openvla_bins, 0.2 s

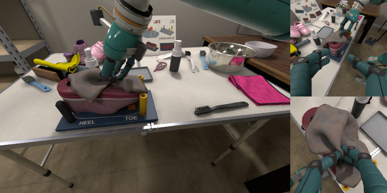R -88 -49 303, -42 52 75, 46 -59 66, 0, tips 0 -1 145, 12 11 150, -12 17 143. L -334 -74 118, 69 14 72, 54 56 -62, 40, tips 0 29 146, 12 -28 147, -12 -28 146. Base. Head -6 41. Camera 296, 0 -75 -66

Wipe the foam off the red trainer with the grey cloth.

161 128 133 128 128 128 1 128 128 128 128 128 128 128 128 128 128 128 128 128 128 128 80 128 128 128 128 128 128 128 128 128 128 128 128 128 128
